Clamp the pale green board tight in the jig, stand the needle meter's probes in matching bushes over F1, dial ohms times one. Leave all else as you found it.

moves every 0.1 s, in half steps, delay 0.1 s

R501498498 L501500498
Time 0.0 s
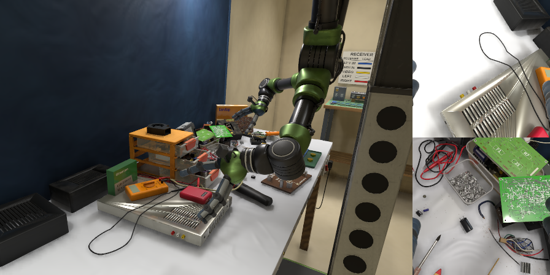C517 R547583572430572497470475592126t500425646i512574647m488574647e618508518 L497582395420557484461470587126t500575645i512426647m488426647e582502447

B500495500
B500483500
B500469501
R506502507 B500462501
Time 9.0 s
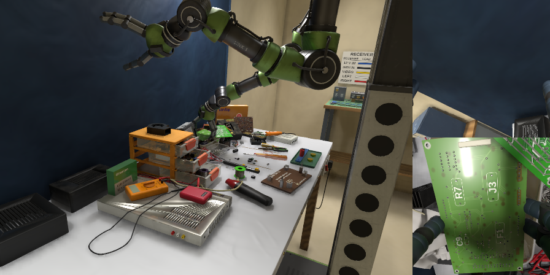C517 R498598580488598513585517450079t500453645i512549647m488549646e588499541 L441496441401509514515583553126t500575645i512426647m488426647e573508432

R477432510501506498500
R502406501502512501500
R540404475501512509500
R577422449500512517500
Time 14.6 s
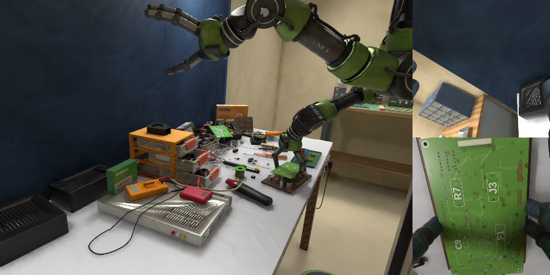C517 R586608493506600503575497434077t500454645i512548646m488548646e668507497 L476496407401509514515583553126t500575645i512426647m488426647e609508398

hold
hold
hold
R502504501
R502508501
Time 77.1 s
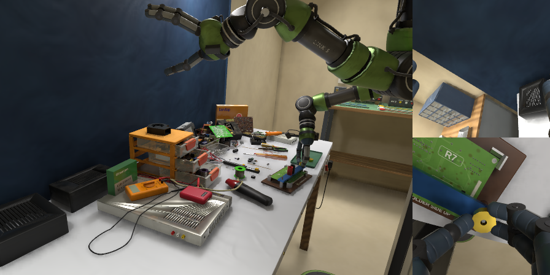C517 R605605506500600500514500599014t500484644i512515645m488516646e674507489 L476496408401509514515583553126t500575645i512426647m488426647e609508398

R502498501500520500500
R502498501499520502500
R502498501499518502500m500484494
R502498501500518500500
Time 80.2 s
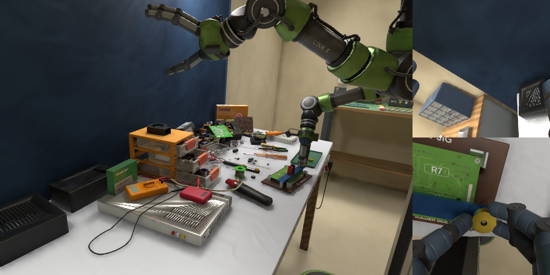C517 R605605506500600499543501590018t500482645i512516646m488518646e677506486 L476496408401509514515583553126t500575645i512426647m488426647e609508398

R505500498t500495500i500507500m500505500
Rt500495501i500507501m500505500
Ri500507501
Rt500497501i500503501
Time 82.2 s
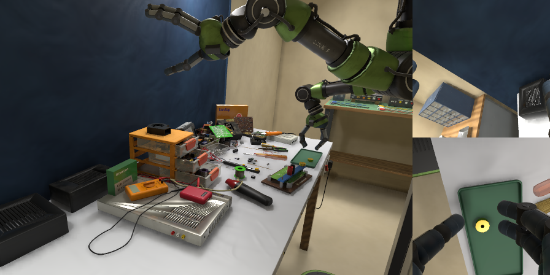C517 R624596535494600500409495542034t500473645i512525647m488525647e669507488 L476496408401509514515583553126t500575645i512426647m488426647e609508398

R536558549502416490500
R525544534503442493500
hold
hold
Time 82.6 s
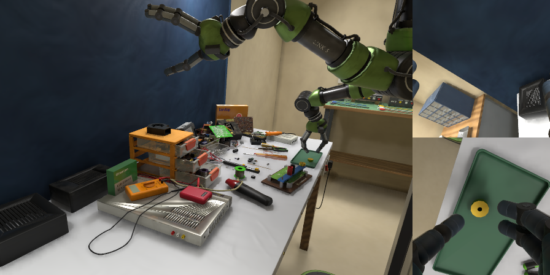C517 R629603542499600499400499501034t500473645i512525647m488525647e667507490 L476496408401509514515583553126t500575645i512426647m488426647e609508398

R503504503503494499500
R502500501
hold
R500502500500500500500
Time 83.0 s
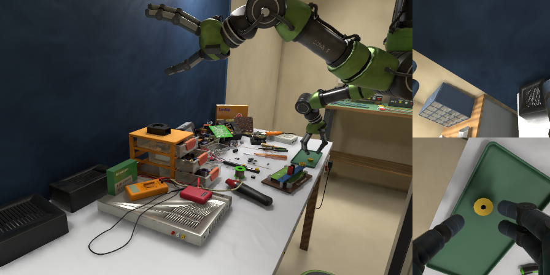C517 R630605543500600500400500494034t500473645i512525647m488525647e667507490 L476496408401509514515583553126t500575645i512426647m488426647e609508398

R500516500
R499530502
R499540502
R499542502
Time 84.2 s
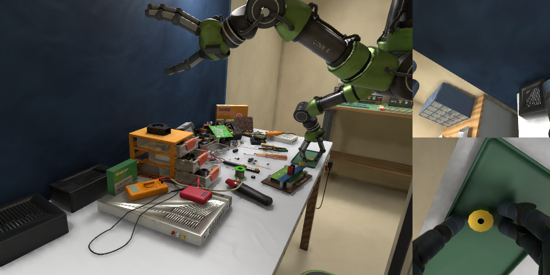C517 R629615543500600500400500494032t500475645i512524647m488524646e662508495 L476496407401509514515583553126t500575645i512426647m488426647e609508398

Rt500505500i500495500m500495500
Rt500503500i500495500m500496500
Ri500495500
Rt500504499i500497499m500497499
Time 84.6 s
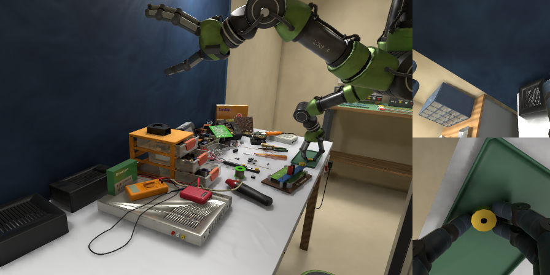C517 R629615543500600500400500494020t500482645i512519647m488518647e662508495 L476496408401509514515583553126t500575645i512426647m488426647e609508398

Rt500514494i500491496m500491496
Rt500521490i500486494m500486494
Rt500517492i500487495m500489495
Rt500516494m500488496
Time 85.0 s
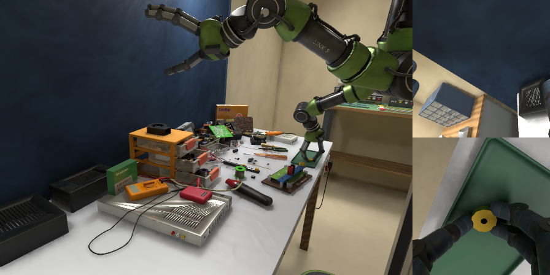C517 R629615543500600500400500494015t500485644i512518646m488515646e662508495 L476496408401509514515583553126t500575645i512426647m488426647e609508398

Rt500516493i500486495
Ri500485495m500487495
hold
hold
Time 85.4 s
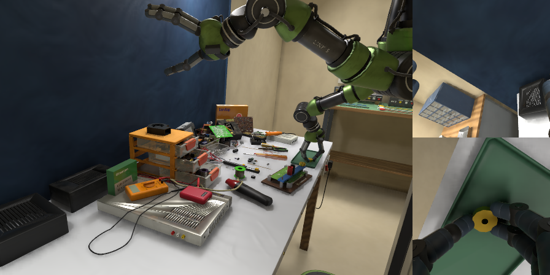C517 R629615543500600500400500494014t500485644i512518646m488515646e662508495 L476496408401509514515583553126t500575645i512426647m488426647e609508398

R501476498500498500500
R496452494502492501500t500515494i500486495m500488495
R482430475506472502500
R469422455510448506500
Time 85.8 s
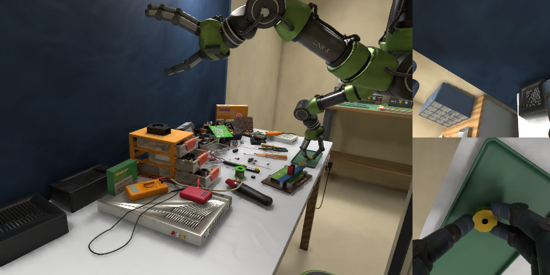C517 R628609543500600501400500490014t500485644i512518646m488515646e666507492 L476496408401509514515583553126t500575645i512426647m488426647e609508398

R456422437513428510500
R451426430515416510500
R446436426515410510500
R444446425513408510500
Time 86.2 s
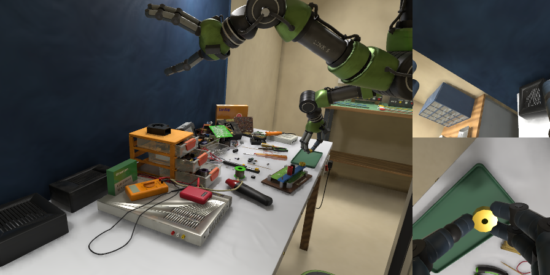C517 R621598533494600507413498451014t500485644i512518646m488515646e680505487 L476496407401509514515583553126t500575645i512426647m488426647e609508398

R444462425511408509500
R444476425511408509500
R443488423510408508500
R443496423510406506500
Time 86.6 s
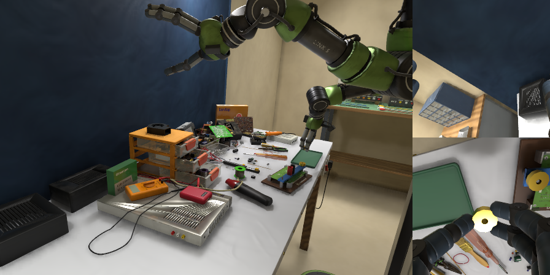C517 R612593521486599509447500415014t500485644i512518646m488515646e689503492 L476496408401509514515583553126t500575645i512426647m488426647e609508398

R443498423509406504500t500514495m500489496
R442500425510406502500
R442500425509408499500
R442500425507408499500
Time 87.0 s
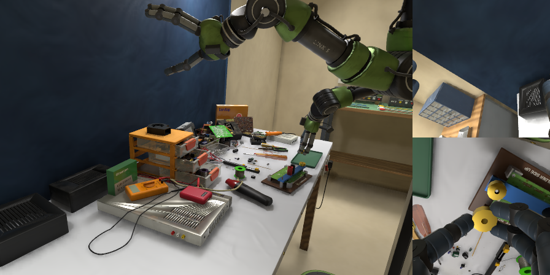C517 R602593509481598506495505400014t500485644i512518646m488515646e690503499 L476496408401509514515583553126t500575645i512426647m488426647e609508398

R442500425509408495500t500513494i500487495
R442500425507408494500t500513495i500488496m500490497
R440500424507408492500t500512495
R442502425508408490500
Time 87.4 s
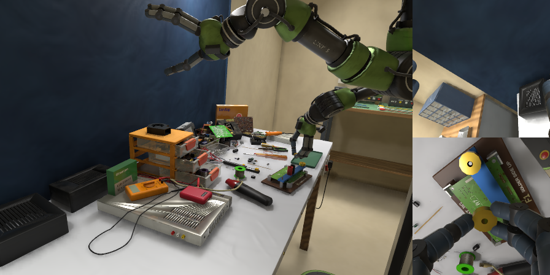C517 R593593497483599501543508410014t500485644i512518646m488516646e686504502 L476496408401509514515583553126t500575645i512426647m488426647e609508398

R442506425509408489500
R442510425508408486500
R441510427508410486500t500511496i500489496m500491496
R441510427506410485500
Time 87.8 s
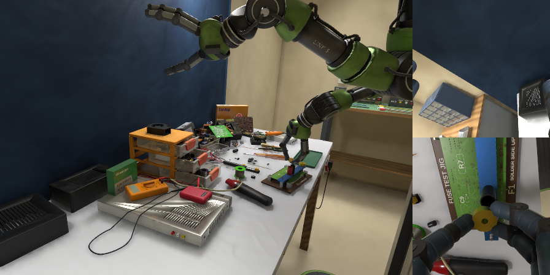C517 R584594485491600499582507443014t500485644i512518646m488516646e678506501 L476496408401509514515583553126t500575645i512426647m488426647e609508398

R443512432506416485500
R449518438503424486500m500491497
R465528458502446490500
R482536475500468494500
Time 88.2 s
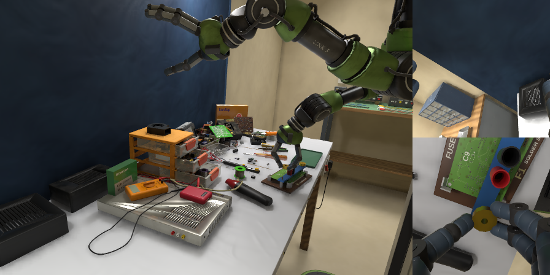C517 R576597475499600500598501481015t500485644i512518646m488516646e668507497 L476496407401509514515583553126t500575645i512426647m488426647e609508398

R495530491
hold
hold
hold
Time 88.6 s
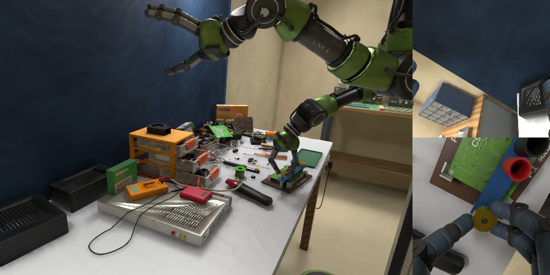C517 R575601474501600500599499487015t500485644i512518646m488516646e666508496 L476496407401509514515583553126t500575645i512426647m488426647e609508398

hold
R503500499
hold
R503502499499500502500
R501506498
R501510498
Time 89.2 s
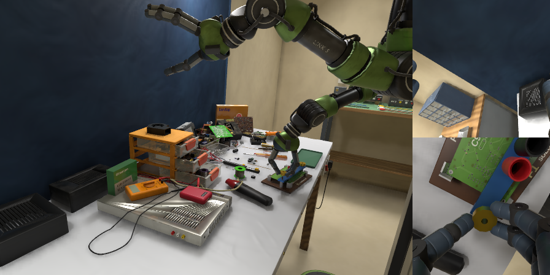C517 R575602474500600500599500487015t500485644i512518646m488516646e666508497 L476496407401509514515583553126t500575645i512426647m488426647e609508398

R499512497
R500512500
R500512500
R502512501
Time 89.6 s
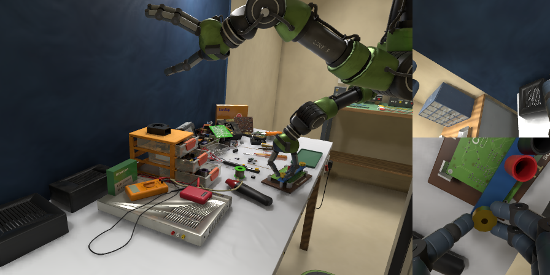C517 R575604474500600500599500487015t500485644i512518646m488516646e664508496 L476496407401509514515583553126t500575645i512426647m488426647e609508398

hold
hold
hold
hold
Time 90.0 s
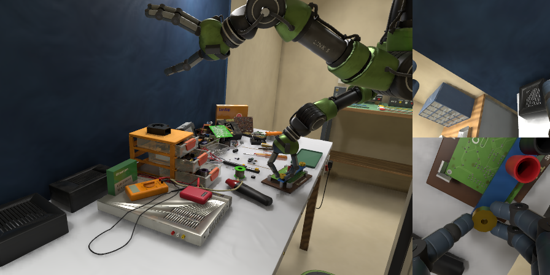C517 R574604474500600500599500487015t500485644i512518646m488516646e664508496 L476496407401509514515583553126t500575645i512426647m488426647e609508398

R504502502500522500500
R504502502500550500500
R504504502500588500500
R504502502502620501500
R504502502501642503500
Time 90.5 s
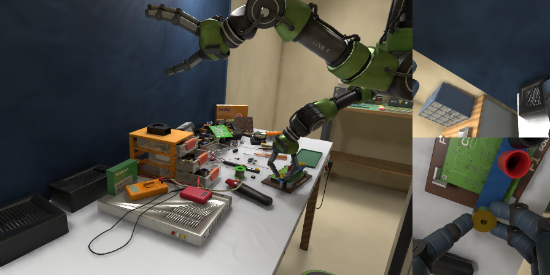C517 R575605474501600499595499468014t500484645i512517646m488515646e662508495 L476496407401509514515583553126t500575645i512426647m488426647e609508398

R504502502501652503500
R504502502502654501500
R504502500502654501500
R504502500501654498500
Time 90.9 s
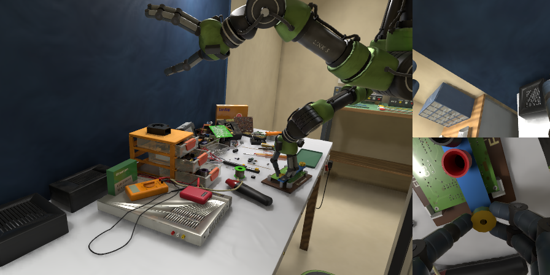C517 R575605474499600499545499411014t500484645i512517645m488514646e652507491 L476496408401509514515583553126t500575645i512426647m488426647e609508398

R503502497501654498500
R503502497499656497500t500513495
R503500497501656498500
R503500497499656497500
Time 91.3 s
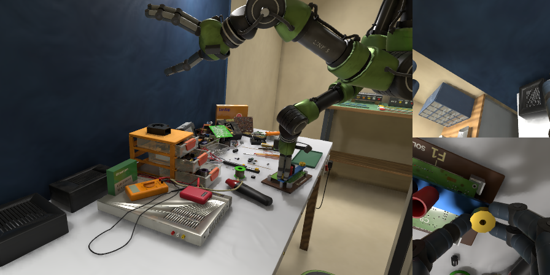C517 R575605474498600499465499406014t500483645i512516645m488514645e638504486 L476496408401509514515583553126t500575645i512426647m488426647e609508398

R502500496499654497500t500515494
R502500496499654497500
R502500496499654497500
R500500496498656499500
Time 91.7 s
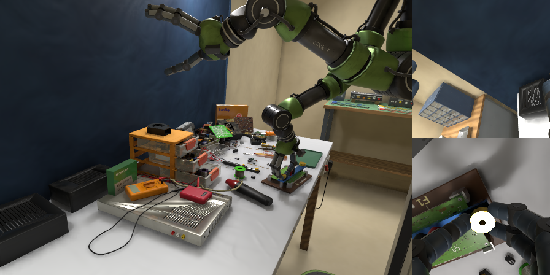C517 R576605474498600500407499463014t500483645i512515645m488514645e630502486 L476496408401509514515583553126t500575645i512426647m488426647e609508398

R500500496498656499500
R498500495496656500500
R498500495496654500500
R497500497496654500500
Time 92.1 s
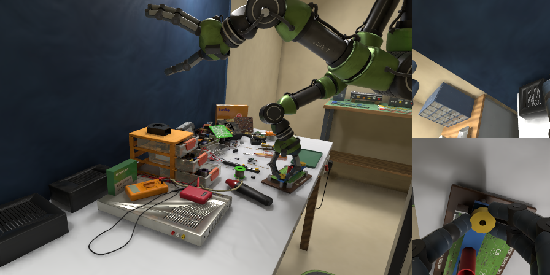C517 R576605474499600501415499553014t500483645i512515645m488514645e635504492 L476496407401509514515583553126t500575645i512426647m488426647e609508398

R497500497497654501500
R496500498497656501500
R496500498497656501500t500516494m500491497
R496500498497656503500
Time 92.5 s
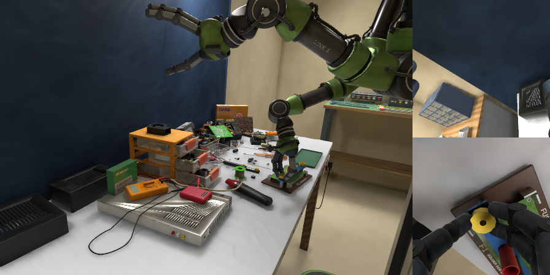C517 R576605473500600501471499596014t500484645i512515645m488514645e645506494 L476496407401509514515583553126t500575645i512426647m488426647e609508398

R496500500498654504500
R497500501498642504500
R497500501498630504500
R497500501498598506500
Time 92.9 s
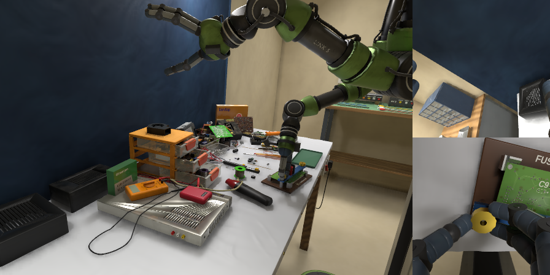C517 R575605473501600501558498582014t500484645i512516645m488514646e661508495 L476496407401509514515583553126t500575645i512426647m488426647e609508398

R497500501498560506500
R499500502498528504500
Rt500514495
hold
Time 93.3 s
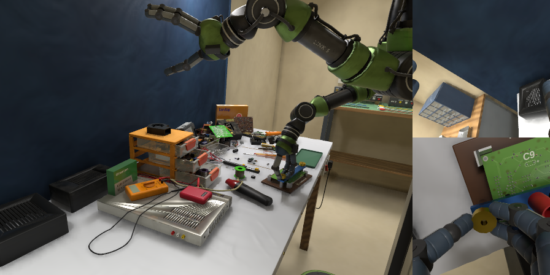C517 R575605473500600500582500558014t500485644i512517645m488515646e664508496 L476496407401509514515583553126t500575645i512426647m488426647e609508398

hold
Rt500513495i500491497m500491497
R502500501500500500500t500512495
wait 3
R502498501
hold
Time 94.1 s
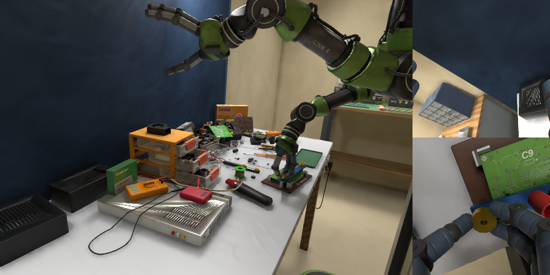C517 R575605473500600500582500557014t500484645i512517645m488515646e664508496 L476496407401509514515583553126t500575645i512426647m488426647e609508398

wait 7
Rt500506498i500496499m500496499
Rt500499500i500499500m500499500
Rt500498500i500501500m500501500
Rt500497500i500503500m500503500
hold
Rt500499500
R503500499500486500500t500498500i500502500m500503500
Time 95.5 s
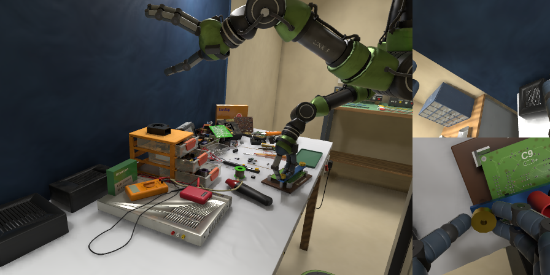C517 R575605473500600500582500557021t500481645i512520646m488519646e664508496 L476496408401509514515583553126t500575645i512426647m488426647e609508398

R502498501500460500500i500500499
R502496501500422500500i500499500
R502494501500388500500t500498500i500501500m500502500
R501492498499362502500t500497500i500502501
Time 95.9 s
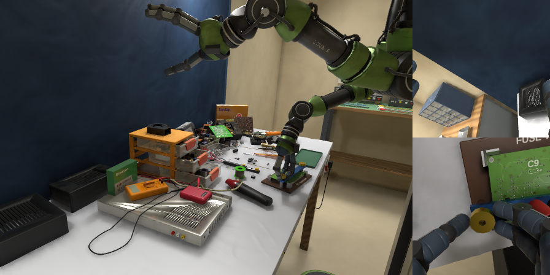C517 R575605474501600501560499580024t500479645i512520646m488521646e661508495 L476496407401509514515583553126t500575645i512426647m488426647e609508398

R501494498497350501500t500498500
R500494496497344501500
R501496498498344499500
R503496499501342498500
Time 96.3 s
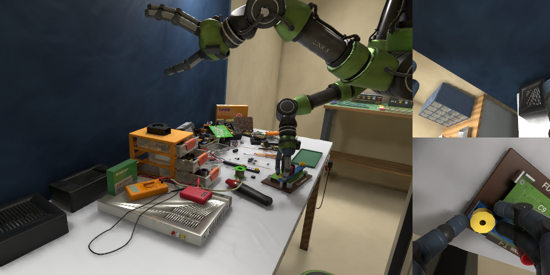C517 R575604473499600501493499600028t500477645i512522646m488522646e652507495 L476496408401509514515583553126t500575645i512426647m488426647e609508398

R504498500501342498500t500499500
R504498500502342496500
R504498502502342496500
R503496503503342497500
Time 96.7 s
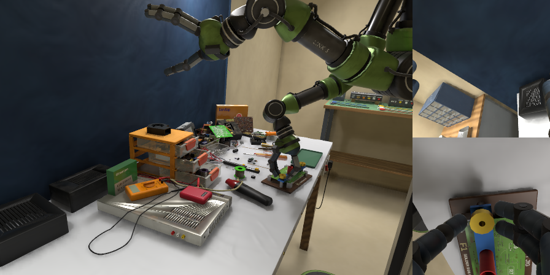C517 R575604473498600500420498560028t500476645i512522646m488522646e638504493 L476496407401509514515583553126t500575645i512426647m488426647e609508398

R503496503503342497500
R503496503503344499500
R504498502503344499500
R504498502503344499500
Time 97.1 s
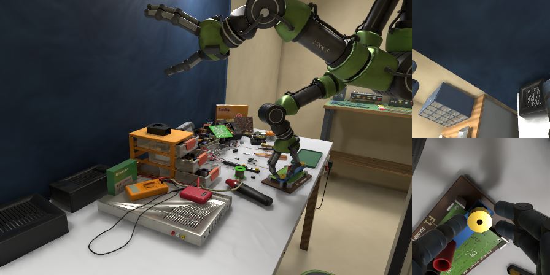C517 R575604474498600499402498480028t500476645i512522646m488522646e630502488 L476496407401509514515583553126t500575645i512426647m488426647e609508398

R504498502504342500500
R501498503504342500500
R501498503504342502500
R501498503502344501500
